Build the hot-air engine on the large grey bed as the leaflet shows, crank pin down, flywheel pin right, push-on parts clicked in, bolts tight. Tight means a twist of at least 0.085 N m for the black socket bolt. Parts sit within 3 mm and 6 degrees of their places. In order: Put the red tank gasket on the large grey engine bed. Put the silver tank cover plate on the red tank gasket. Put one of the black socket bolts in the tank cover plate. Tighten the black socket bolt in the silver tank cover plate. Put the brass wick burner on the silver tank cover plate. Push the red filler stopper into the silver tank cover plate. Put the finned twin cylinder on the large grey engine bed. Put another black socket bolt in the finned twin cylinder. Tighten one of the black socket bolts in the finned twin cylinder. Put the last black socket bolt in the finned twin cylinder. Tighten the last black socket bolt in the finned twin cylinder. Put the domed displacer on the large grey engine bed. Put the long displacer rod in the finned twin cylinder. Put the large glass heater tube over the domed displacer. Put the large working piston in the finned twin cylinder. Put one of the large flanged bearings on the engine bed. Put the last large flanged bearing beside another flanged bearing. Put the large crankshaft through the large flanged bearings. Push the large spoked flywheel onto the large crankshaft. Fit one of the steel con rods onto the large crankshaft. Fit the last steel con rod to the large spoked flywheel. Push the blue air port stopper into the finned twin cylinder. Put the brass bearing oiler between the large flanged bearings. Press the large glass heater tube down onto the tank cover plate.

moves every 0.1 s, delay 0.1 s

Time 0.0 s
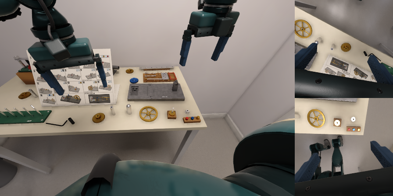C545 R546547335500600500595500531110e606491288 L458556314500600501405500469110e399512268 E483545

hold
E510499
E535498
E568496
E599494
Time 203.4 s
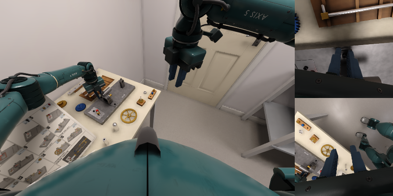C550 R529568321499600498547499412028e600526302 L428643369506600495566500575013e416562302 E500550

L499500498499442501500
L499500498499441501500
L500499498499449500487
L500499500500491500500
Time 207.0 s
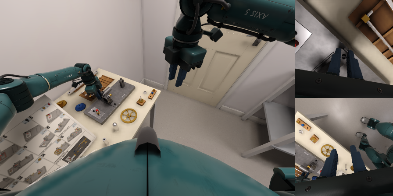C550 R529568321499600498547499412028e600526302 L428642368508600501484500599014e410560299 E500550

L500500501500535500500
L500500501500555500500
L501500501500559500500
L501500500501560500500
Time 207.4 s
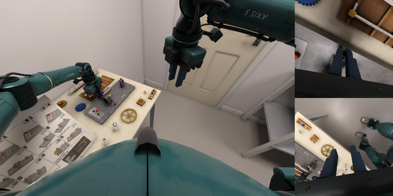C550 R529568321499600498547499412028e600526302 L428642369507600498533500595008e413560300 E500550

L501500499501560500500
L501500498500559500500
L501500498499551500510
L499500497499510500505
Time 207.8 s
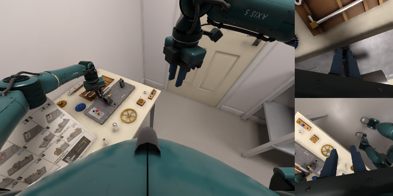C550 R529568321499600498547499412028e600526302 L429642369503600494594499535008e418561302 E500550

L498500497499466500500
L498500498499446500500
L498500499499441500500
L498500499499441500500
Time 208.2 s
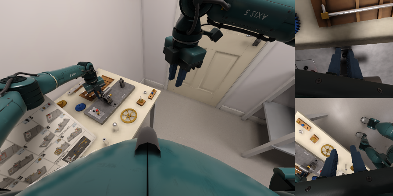C550 R529568321499600498547499412028e600526302 L428643369506600495566499575013e416561302 E500550

L499500498499442500500
L500500498499442500500
L500499498499450500486
L500499500500491500500
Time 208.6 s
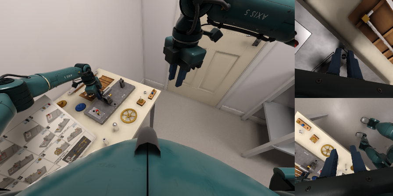C550 R529568321499600498547499412028e600526302 L428643368508600501484500599013e410560299 E500550

L500500501500535500500
L501500501500555500500
L501500501500555500500
L501500499500535500500
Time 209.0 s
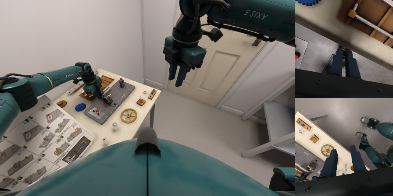C550 R529568321499600498547499412028e600526302 L428642369507600498532500595008e412561300 E500550

L501500498500513500500
hold
hold
L501500498499525500500
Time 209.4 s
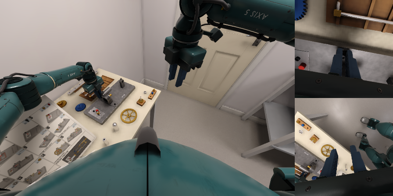C550 R529568321499600498547499412028e600526302 L428642369507600497550499586008e415561301 E500550

L501500499500550500500
L502500498500559500500
L501500497499551500510
L499500496499510500505
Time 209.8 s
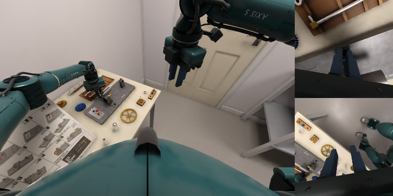C550 R529568321499600498547499412028e600526302 L429642369503600494594499535008e418561302 E500550

L498500498499466500500
L498500499499446500500
L497500499499441500500
L498500498499440500500e487495495
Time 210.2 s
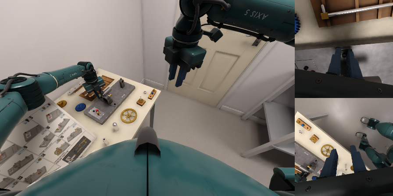C550 R529568321499600498547499412028e600526302 L428642369506600495567500575013e416562302 E500550

L498500498499441501500
L499500498499441501500
L500500498499450500487
L500500500500491500500
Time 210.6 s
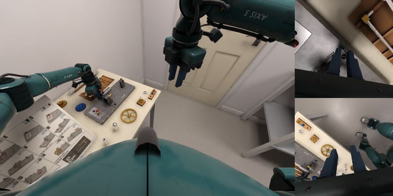C550 R529568321499600498547499412028e600526302 L428643368508600501484500599013e411560299 E500550

L500500502501535500500
L501500501500555500500
L501500501500559500500
L502500500500560500500
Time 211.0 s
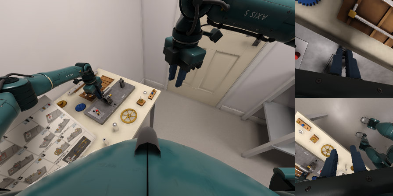C550 R529568321499600498547499412028e600526302 L428643369507600498533500594008e413561300 E500550

L502500499500560500500
L502500498500559500500
L501500497500551500510
L499500496499510500505
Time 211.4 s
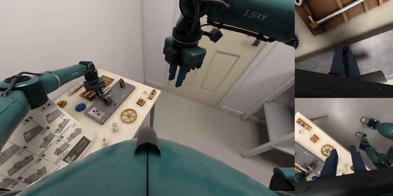C550 R529568321499600498547499412028e600526302 L429643370503600494594499534008e418561302 E500550

L498500496498465500500
L498500499499445499500
L498500499499441500500
L498500498499441501500
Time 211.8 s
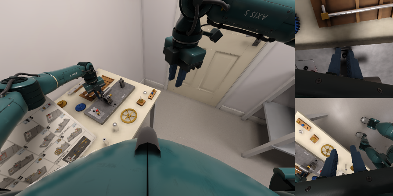C550 R529568321499600498547499412028e600526302 L428643369506600495566499575014e417562302 E500550

L499499498500442501500
L499499498500442500500
L500500498499450500486
L501500500499491500500
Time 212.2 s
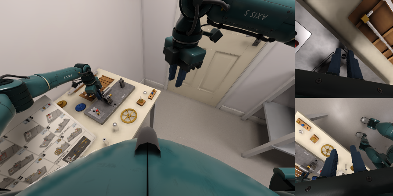C550 R529568321499600498547499412028e600526302 L428643368508600502484500599013e410561299 E500550

L500500502500535500500
L501500501500555500500
L501500501500559500500
L502500500500559499500
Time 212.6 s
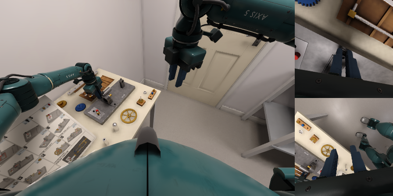C550 R529568321499600498547499412028e600526302 L428643369507600498533500594009e413561300 E500550

L502500499500560499500
L502500498500560500500
L501500497500550500510
L499500496499509500505
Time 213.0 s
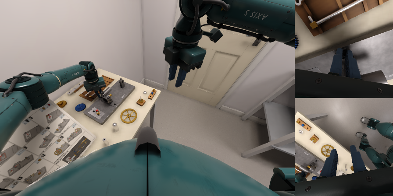C550 R529568321499600498547499412028e600526302 L429643369503600494594500534009e419562302 E500550

L498499497499465500500
L499500499500446500500
L497500500500442500500e487495496
L498500499499441500500
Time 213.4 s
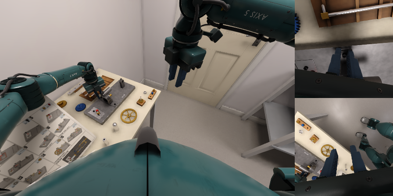C550 R529568321499600498547499412028e600526302 L428643368506600495566500575014e416562301 E500550

L499499498499441500500
L500500498499441500500
L500500498499450500486
L500500499500491500500
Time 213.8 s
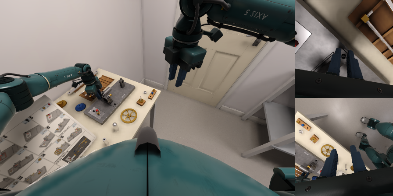C550 R529568321499600498547499412028e600526302 L428643368508600501484500599013e410560299 E500550

L500500500500536500500
L500500501500555500500
L501500501500559500500
L501500500500560500500
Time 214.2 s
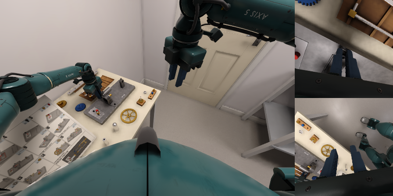C550 R529568321499600498547499412028e600526302 L428643369507600498532500595008e412560300 E500550

L501500499500560500500
L501500498500560500500
L501500498500552500510
L499500497499510500505
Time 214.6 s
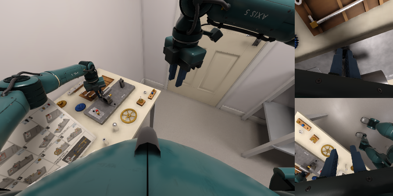C550 R529568321499600498547499412028e600526302 L429643369503600494594499535008e418561302 E500550

L498500497499465499500
L498500498499446500500
L498500499499442500500
L498500499499441500500
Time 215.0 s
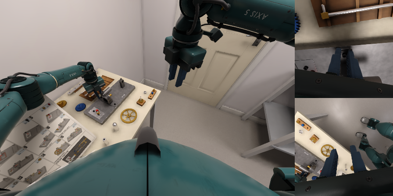C550 R529568321499600498547499412028e600526302 L428643369506600495567500575013e416561302 E500550

L499500498499441500500
L499500498499442501500
L500500498499449501486
L501499500500491500500
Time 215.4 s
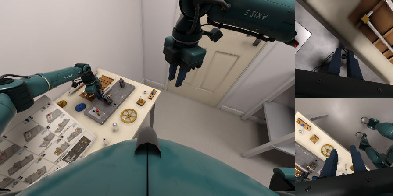C550 R529568321499600498547499412028e600526302 L428643368507600501484500599013e410561299 E500550

L500500501500536499500
L501500501500555499500
L501500501500558500500
L501500500500559500500
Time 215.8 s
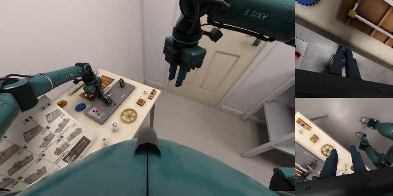C550 R529568321499600498547499412028e600526302 L428643369508600498533500594008e413561300 E500550

L501500499501555500500
L501500498500534500500
L500500497499513500500
hold
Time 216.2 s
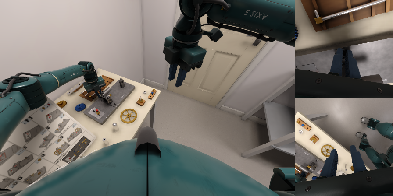C550 R529568321499600498547499412028e600526302 L428643369505600495583499556008e417562302 E500550

hold
L500500497499524500500
L500500497499541500510
L499500496499508500505
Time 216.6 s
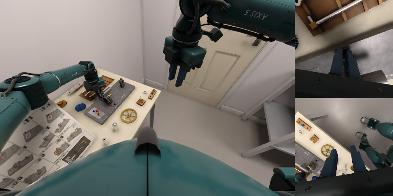C550 R529568321499600498547499412028e600526302 L429643370503600494594499534008e418562302 E500550

L498499497499465500500
L498499499499446500500
L497500499499441500500e488495496
L498500498499440501500
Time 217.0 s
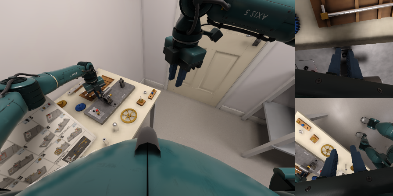C550 R529568321499600498547499412028e600526302 L428643369506600495567500574013e416562302 E500550

L498500498499441501500
L499500498499442500500
L500500498500450500487
L501499500500491500500
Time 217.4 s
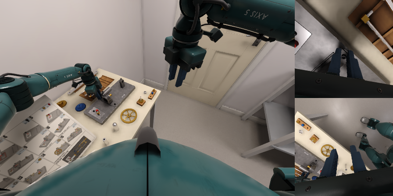C550 R529568321499600498547499412028e600526302 L428643368508600501484500599013e411560299 E500550

L501499501500535500500
L501499501500555500500
L501499501500559500500
L502499500500560500500
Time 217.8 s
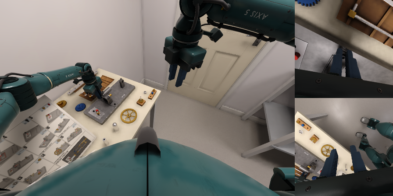C550 R529568321499600498547499412028e600526302 L428643369507600498533500594008e412560300 E500550

L502499499500560500500
L502499498500559499500
L501499497499551499510
L500499496499510500505
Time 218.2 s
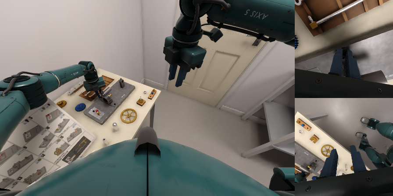C550 R529568321499600498547499412028e600526302 L429643369503600494594499535009e418561302 E500550

L498499498499466500500
L498500499499445500500
L498501499499442501500
L498501498499442500500
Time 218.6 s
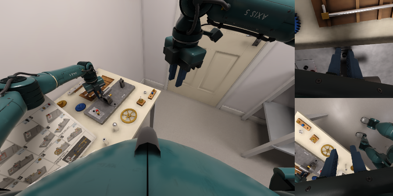C550 R529568321499600498547499412028e600526302 L428642369506600495566500575013e416561302 E500550

L499500498499442500500
L500500498499442501500
L500500498500450501486
L500500500500491500500
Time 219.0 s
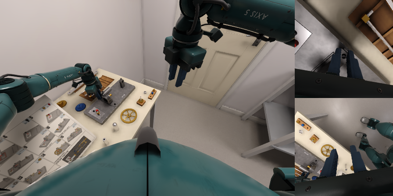C550 R529568321499600498547499412028e600526302 L428643368507600501484500599013e411560299 E500550

L500500501500535499500
L501500501500555500500
L501500501500560500500
L502500500500560500500
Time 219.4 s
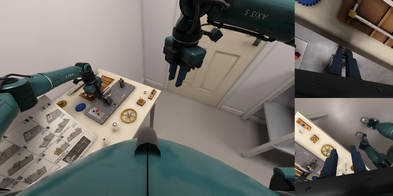C550 R529568321499600498547499412028e600526302 L428643369507600498533500595008e412561300 E500550

L502500499500560500500
L502500498500560500500
L501500497499551500510
L500500496499509500505
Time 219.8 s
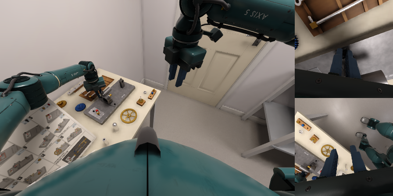C550 R529568321499600498547499412028e600526302 L429643369503600494594499534009e418562302 E500550

L498499498499465500500
L498500499499446500500
L497500499500442500500e487496497
L498500498500441500500
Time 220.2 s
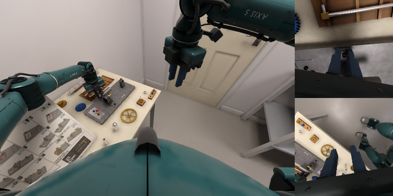C550 R529568321499600498547499412028e600526302 L428643368506600495567500575014e416562302 E500550

L499500498499441500500
L499500498499441500500
L500500498499450500486
L501499500499491500500
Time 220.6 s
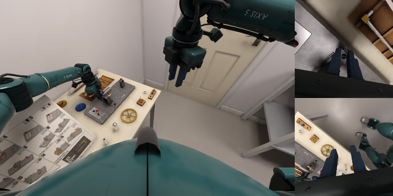C550 R529568321499600498547499412028e600526302 L428643368508600501484500599013e410560299 E500550

L500500502500535500500
L501500501500555500500
L501500501501559500500
L502500500501559500500
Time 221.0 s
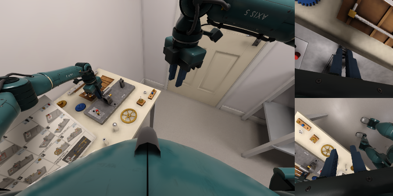C550 R529568321499600498547499412028e600526302 L428643369507600498533500594009e413561300 E500550

L502500499500559500500
L502500498500560500500
L501500497499551500510
L499500496499509500505
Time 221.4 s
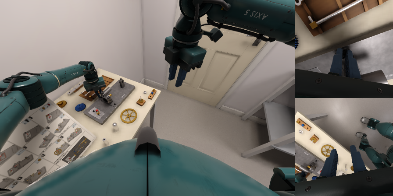C550 R529568321499600498547499412028e600526302 L429643369503600494594499534009e418561302 E500550

L498499498499465500500
L498500499499445500500
L498500499499441500500
L498500499499441500500
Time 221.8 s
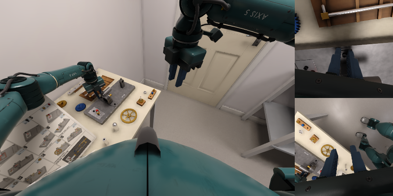C550 R529568321499600498547499412028e600526302 L428643368506600495566500575014e416561302 E500550

L498500498499441501500
L500500498499442501500
L500500498500449500486e488494496
L500500500500491500500
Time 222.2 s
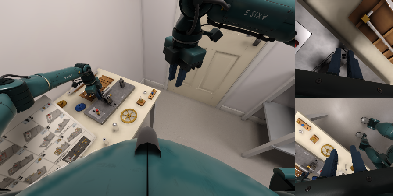C550 R529568321499600498547499412028e600526302 L428643368508600501484500599014e410561299 E500550

L500499501500535500500
L501500501500555500500
L501500501500559500500
L501500500500559500500
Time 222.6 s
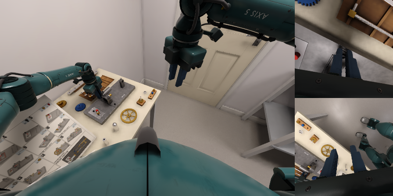C550 R529568321499600498547499412028e600526302 L428642369507600498533500595008e412560300 E500550

L502500499500560500500
L502500498500560500500
L501500498500556500500
L500500497499535500500
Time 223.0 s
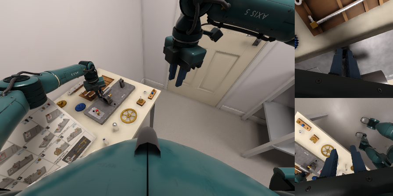C550 R529568321499600498547499412028e600526302 L429642369503600494594499534008e418561302 E500550

L499500496499512500500
hold
hold
L497500496498475500510
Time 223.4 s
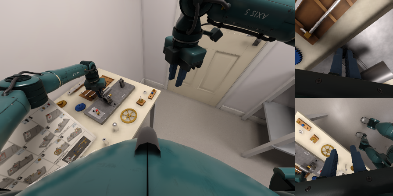C550 R529568321499600498547499412028e600526302 L429642370502600495599499514008e419561303 E500550

L497500496497450500505
L498499497498442500500
L498499498499442500500
L498500498499442500500
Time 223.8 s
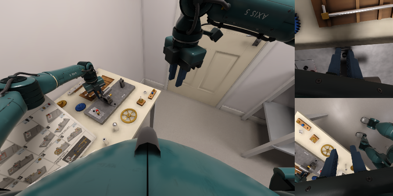C550 R529568321499600498547499412028e600526302 L428642369506600495566499575013e416561302 E500550

L499500498499442501500
L500500498499442501500
L500500498499450500486
L500500500500491500500
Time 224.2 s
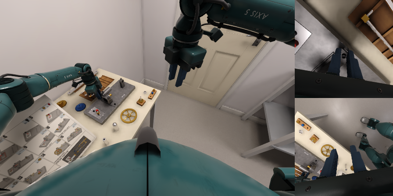C550 R529568321499600498547499412028e600526302 L428642368507600501485500599013e410560299 E500550

L500500501500535500500
L501500501500555500500
L501500501500559500500
L501500500500559499500
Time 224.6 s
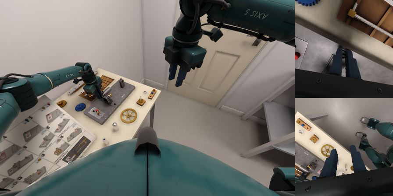C550 R529568321499600498547499412028e600526302 L428642369507600498533500594008e412561300 E500550

L501500499500560499500
L501500498500560500500
L501500498500551500510
L499500497499509500505
